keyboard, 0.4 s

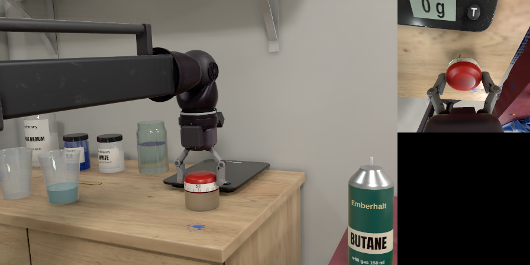R -7 217 791, -1 100 0, 94 1 -33, 61. Camera 264, -1 16 99, 100 5 0

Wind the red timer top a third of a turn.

> a1 z9
